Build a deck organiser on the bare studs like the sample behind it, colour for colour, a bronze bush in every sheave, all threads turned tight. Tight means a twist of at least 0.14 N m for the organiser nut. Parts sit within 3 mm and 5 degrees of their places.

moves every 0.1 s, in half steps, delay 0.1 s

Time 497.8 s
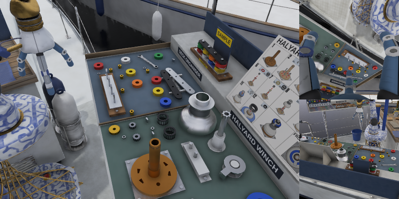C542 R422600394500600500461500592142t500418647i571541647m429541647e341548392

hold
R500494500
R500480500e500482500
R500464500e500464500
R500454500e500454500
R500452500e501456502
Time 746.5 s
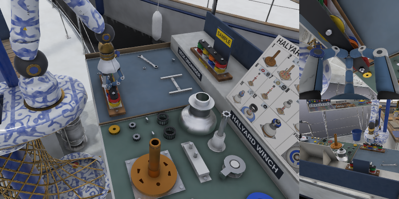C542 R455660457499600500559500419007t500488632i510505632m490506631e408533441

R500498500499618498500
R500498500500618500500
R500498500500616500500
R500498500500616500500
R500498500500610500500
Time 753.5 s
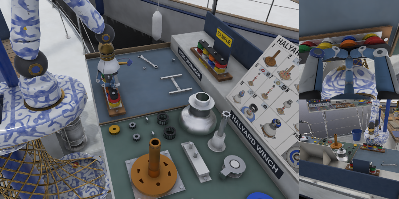C542 R455661457499600500447500415008t500489631i510506631m490506631e407534443

R500498500499568498500
R500498500499526498500
hold
hold
hold
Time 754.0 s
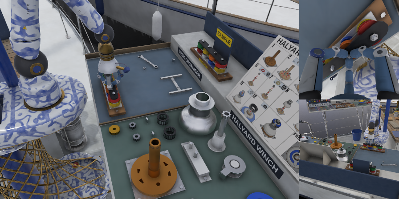C542 R455661457500600500417500444007t500489631i510506631m490506631e407534443

hold
hold
R500496500
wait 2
R500496500500494500500t500504498i494496496m506496496
R500496500500486500500t500500499i499500500m501500500
R500496500500480500500t500499500i501500500m499500500
R500498500498470501500t500498499i501501499m499501499
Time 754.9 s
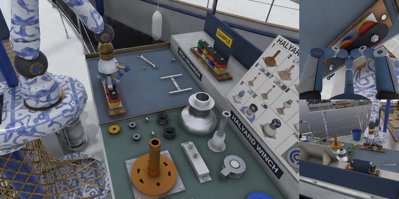C542 R455660457500600500421500439010t500487632i511506632m489506632e407533443

R500500500498436501500t500498500i502500499m499501499
R500500500501404502500t500497500i502501499m498502499
R500500500501388502500i503501500m498502500
R500500500500384500500m498502500
R500500500500384500500t500499500m499501500
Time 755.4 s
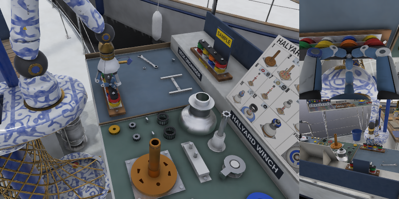C542 R455660457500600499495499400017t500484632i514508632m486509631e407533442

R499498498500384500500m499500500
R499500498500384500500t500499501m499500501
R500500500500384500500t500499501i501501501
R500500500500384500500t500499501
R500498500500384500500
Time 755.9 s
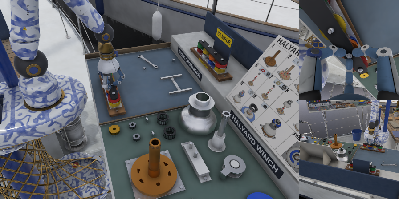C542 R455660457500600499586500448019t500483632i515509632m485509632e407533441

R500498500500384500500
R500500500500384500500
R500500500500384500500
R500500500500384500500
R500500500498384501500
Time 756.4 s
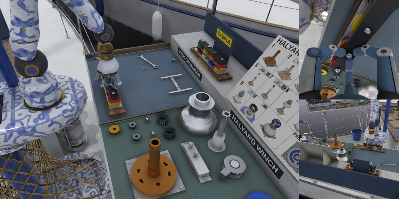C542 R455660457501600500591499541019t500483633i516509633m485509632e407533440

R500500500498384501500
R501500502500384500500
R500498500500384500500
R500498500500384500500
R500500500500384500500
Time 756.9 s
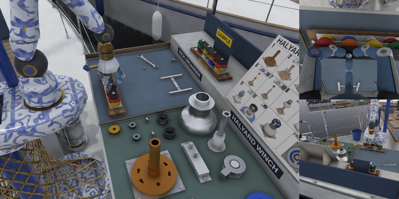C542 R455660457500600500507500600019t500483633i516509633m485509632e408533438

R500500500500384500500
R500500500500384500500
R500500500500384500500
R500500500500392500500
R500500500500432500500
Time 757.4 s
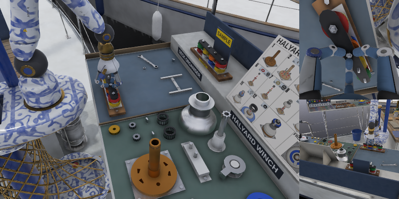C542 R455660457500600500416499554019t500483633i516509633m485509632e409533437

hold
R499500498500496500500
hold
hold
hold
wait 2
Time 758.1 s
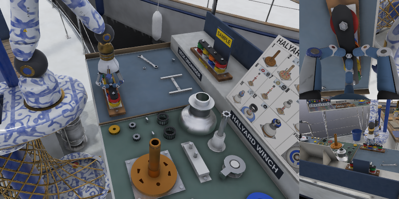C542 R455660457500600500407499536019t500483633i516509633m485509632e409533437

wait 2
R500500500500506500500t500505500i495497500m504498500
R500500500500514500500
R500500500500518500500t500505500m504498500
R500500500500524500500t500499500i495497500m504497500
R500500500500558500500t500499500i499500500m504497500
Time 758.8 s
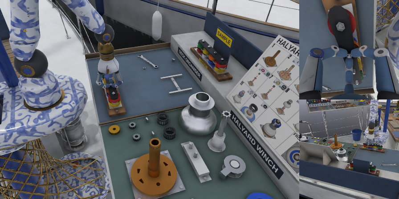C542 R455660457500600501411499545011t500487633i512507633m488507633e409533437

R500500500500596500500t500503498i496498497m503498498
R502500499500612500500t500508495i491496493m508495493
R502500499500616500500t500511493i486493489m512492489
R500500500500618500500t500510493i486493489m513492489
R500500500500618500500
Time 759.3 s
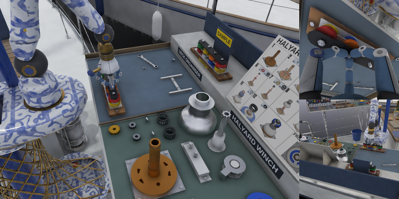C542 R455661457500600500481500598008t500488632i510506632m490506632e408533438

R502500499500616500500t500509494
R502500499500616500500m512492490
R500498500500618500500
R500498500500618500500
R500500500500616500500
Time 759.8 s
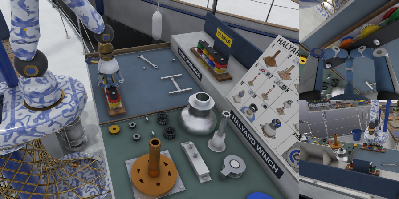C542 R455661457500600499578500563007t500488632i510505632m490506632e408533439

R500500500502616499500
R500498500502618499500
R500498500500618500500
R500500500500616500500
R500500500500616500500
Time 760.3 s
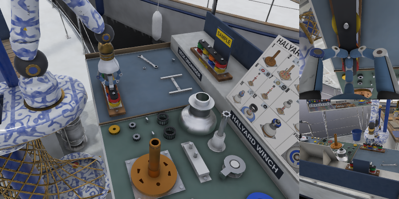C542 R455661457500600499592500461007t500488632i510505632m490506632e408533441

R500498500500618500500
R500498500500618500500
R500500500500616500500
R500500500500616500500
R500498500500616500500
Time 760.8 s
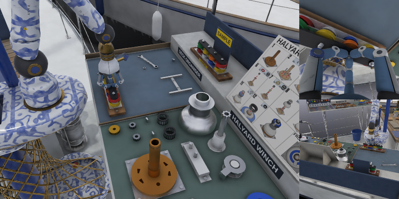C542 R455661457499600500509500400007t500488632i510506632m490506632e408534442

R500498500500616500500
R500500500500618500500
R500500500500610500500
R500500500499568498500
R500498500500526500500
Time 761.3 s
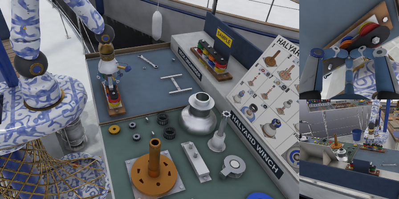C542 R455661457499600500420500440007t500488632i510505632m490506632e407534444

R500498500500504500500
hold
hold
R500498500500494500500t500507496i491495493m510494492
R500496500500486500500t500502499i497498498m504498498
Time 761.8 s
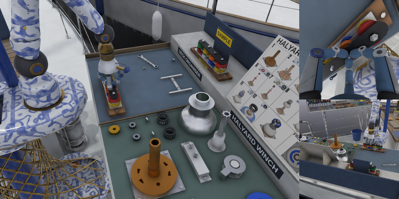C542 R455661457500600500417500444007t500488632i510505632m490506632e407534444

R500496500500480500500t500499500i501500500m500501500
R500498500500468500500t500499500i501500500m499501500
R500500500498436501500t500498499i501500499m499501499
R500500500498404501500t500498499i502501499m498501499
R500500500500388500500t500496499i503501499m497502499
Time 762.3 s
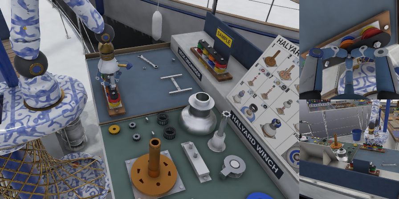C542 R455661457500600499454499411013t500486632i512507632m487507632e407534443

R500500500500384500500t500497500i503501500
R500500500500384500500
R500498500500384500500t500499501i501501501m499500501
R500498500501384502500
R500500500501384502500m500500501
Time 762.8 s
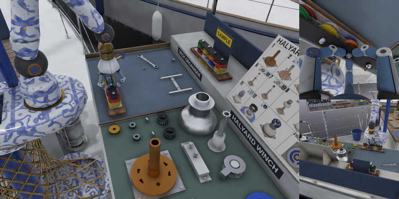C542 R455660457500600499547499412019t500483632i515508632m485509632e407533442

R500500500500384500500i501501500
R500500500500384500500
R500500500500384500500
R500500500500384500500
R500500500500384500500
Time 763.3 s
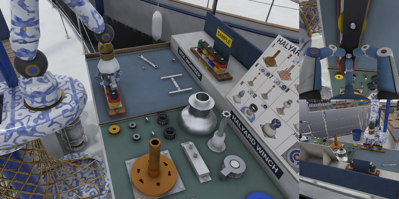C542 R455661457500600500600500500020t500482632i516509632m485509633e408533440

R500498500500384500500
R500498500500384500500
R500500500500384500500
R500500500500384500500
R502500499500384500500
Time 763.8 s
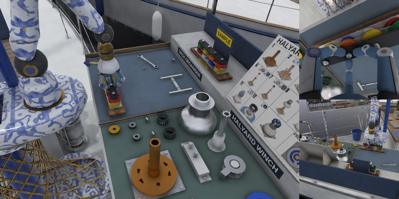C542 R455661457500600500548500588020t500482632i516509632m485509633e408533439

R500500500500384500500
R500500500500384500500
R500500500500384500500
R500500500500384500500
R500500500500384500500
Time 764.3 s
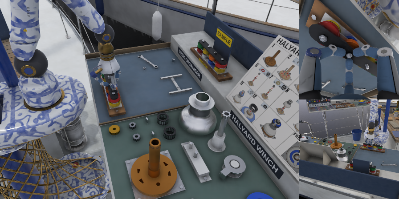C542 R455661457500600501446499584020t500482632i516509632m485509633e409533438

R500498500500392500500
R499498498499432498500
R499500498499474498500
R500500500500496500500
hold
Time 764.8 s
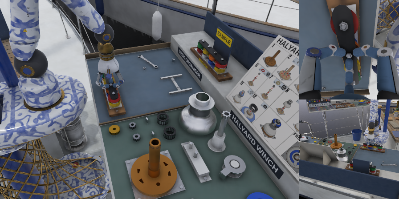C542 R455660457500600500406500535020t500482632i516509632m485509633e409533437

R500500500500502500500t500503500i498499500m502499500
R500502500500508500500t500505500i496498500m504498500
R500502500500512500500
R500500500500516500500t500504500i496498500m504497500
R500500500500524500500t500504500i496498500m504497500
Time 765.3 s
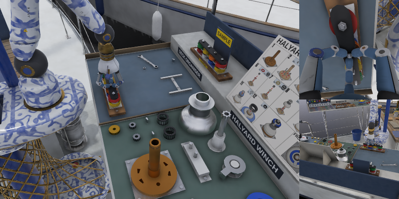C542 R455661457500600500409500541012t500487632i513507632m488507632e409534437

R500502500500558500500t500501499i497498498m503498498
R500502500500592500500t500507495i490494492m510494492
R500502500500608500500t500512490i483490485m516490485
R500500500500610500500t500514489i481490483m518489483
R500500500500610500500i482490484
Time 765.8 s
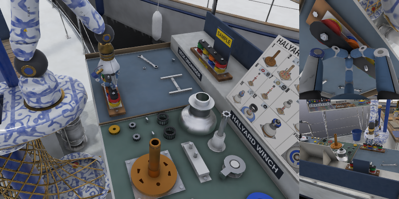C542 R455661457500600500457500590008t500488632i511506631m490505631e409534438

R500498500500612500500
R500498500500612500500m518491484
R500498500500612500500
R500498500500612500500
R500498500500612500500
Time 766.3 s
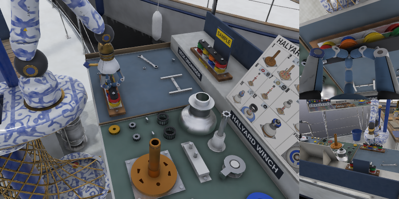C542 R455661457500600500556500583008t500488632i510506631m490505631e409534439

R500498500500610500500
R500498500500610500500
R500498500500612500500
R500498500500612500500
R500498500500612500500
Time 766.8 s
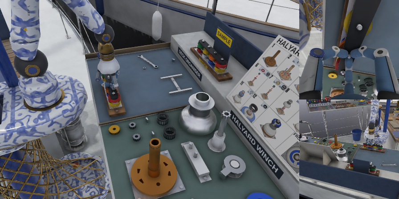C542 R455661457500600500600500495008t500488632i510506631m490505631e408534440

R500498500500612500500
R500498500500612500500
R501498502500612500500
R501498502500612500500
R501498502500612500500
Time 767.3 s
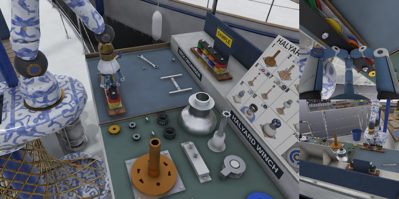C542 R455661457499600500547500412008t500489632i511506631m490505631e408534442

R500498500500612500500
R502498499500612500500
R502498499500612500500
R502498499500608500500e493502514
R502498499500594500500
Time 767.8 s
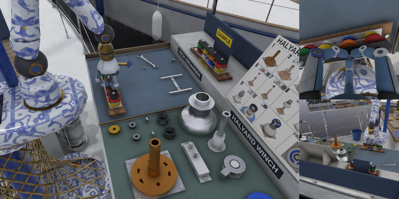C542 R455661457499600500449500414008t500489632i511506632m490506631e407534443

R502498499498574501500
R504498498500542500500
R504498498500516500500
hold
hold
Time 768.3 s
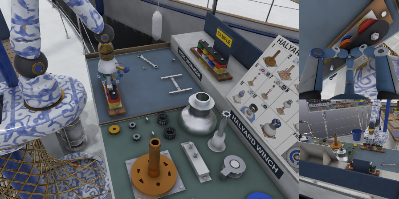C542 R455661457499600500417499444009t500489632i514505632m492507631e407534445

Rt500510492i483493488m512491489
Rt500504498i494498497m504497497
R503496496500494500500t500499500i500500501m499500500
R503496496500488500500t500498500i501501500m499501500
R504498498499480498500t500497500i502501500m498501500
R504498498501470497500i503502500m498502500
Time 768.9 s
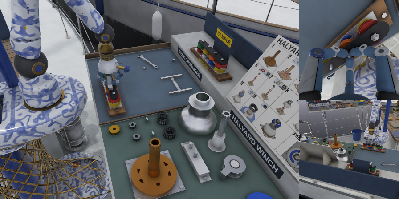C542 R455661457499600500420499439010t500488633i514505632m491507632e407534445

R504498498502446499500t500495500i504502500m497502500
R504498498500424500500t500494500i504502500
R503498501499412498500m498501500
R500498500500410500500i499500500m498500500
R499500498500412500500t500500499
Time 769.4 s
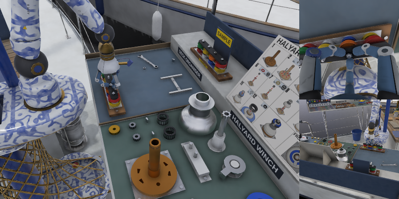C542 R455660457500600500469500405020t500482632i518507632m488509632e407534444

R500500500500418500500t500501500i498501500m498500500
R500500500500450500500m498500501
R500500500500482500500t500500501
Ri499501501
hold
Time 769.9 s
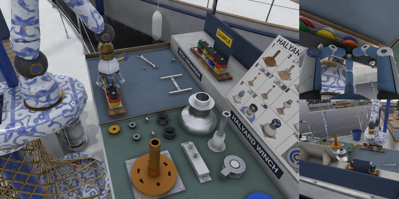C542 R455661457500600500516500401019t500482633i516508632m485509632e407534443

hold
R500500500500476500500t500503500i497499500m502498500
R500502500500454500500t500505500i495498500m504497500
R500502500500464500500i495497500
Rt500504500i496497500m504498500
R500502500500504500500t500502500i496497500m500500501
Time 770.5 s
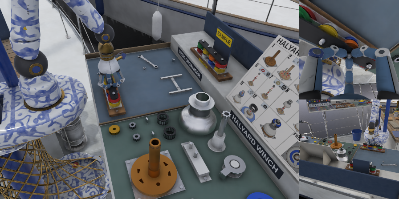C542 R455661457500600500537500407011t500487633i511507633m488507633e407534443

R500502500500514500500t500504497i494496496m506497496
R500504500500528500500t500513490i483490484m518490484
R499504498500542500500t500520482i474485471m527484471
R500502500500548500500t500522481i472485468m528483468
R500502500500550500500
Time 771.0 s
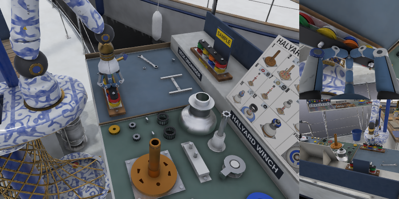C542 R455661457500600500520500402009t500488632i511505632m490507632e407534443

R500502500500550500500i471485467
R500502500500548500500
R502502499500544500500t500522480
R502502499501536502500
R502502499501524502500i469487466m526480467
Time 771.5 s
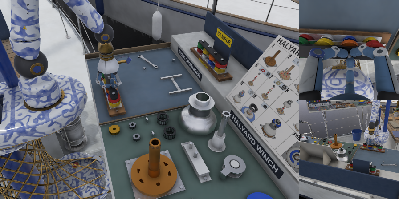C542 R455661457500600500479500402010t500488632i513504633m491509632e407534444

hold
hold
R500502500500508500500t500518485i473490475m521482476
R500500500500514500500t500506495i489496493m508493493
R500488500t500499500i499500500m500500501
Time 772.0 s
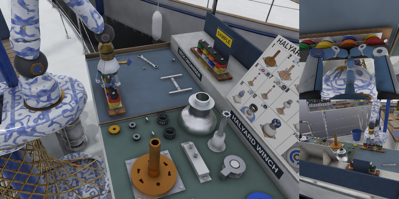C542 R455661457500600500467500405010t500488632i513503633m491510633e407534444

R501472502500498500500t500498500i501501500m499500500
R505454506500460500500t500497500i502501499m498501499
R510450517500424500500t500495501i504503500m495502500
R520470533500402500500t500494500i505505500m493502500
R529494546500396500500m494500500
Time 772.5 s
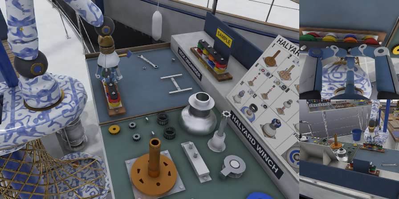C542 R456653459500600500493500400014t500485632i514504632m489510632e402532439

R532510553500394500500i502504500
R532516553500394500500m498499500
R529518553500394500500
R529518553502394499500
R531518552502394499500
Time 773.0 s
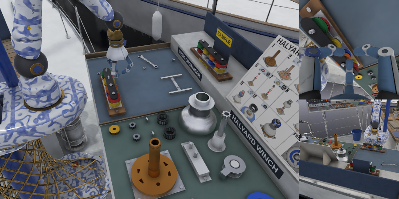C542 R465655473500600499584500446024t500480632i517510633m483510633e413536450

R531516552502394499500
R531516552500394500500
R528518551500392500500
R528518551500392500500
R530518550502394499500
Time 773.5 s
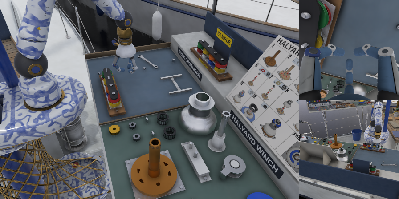C542 R473660487500600499591501542024t500480632i517510633m483510633e424542456

R531518552503394501500
R529516553500394500500
R529516553502394499500
R529518553502394499500
R531518552502394499500
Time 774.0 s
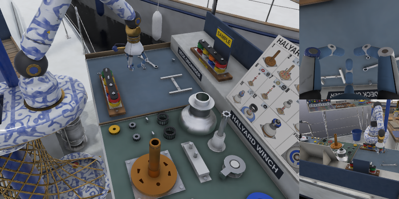C542 R480664500500600499525501597024t500480632i517510633m483510633e434549458

R531518552500394500500
R529516553500394500500
R528516551502400499500
R525516543502428499500
R521512534502460499500
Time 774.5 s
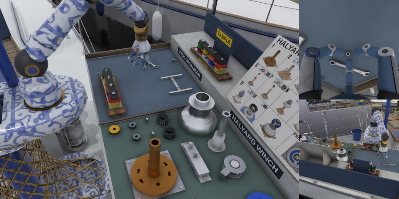C542 R489669515499600500429500570024t500480632i517510633m483510633e449563462

R512506521502482499500
hold
hold
hold
R497522499499512498500
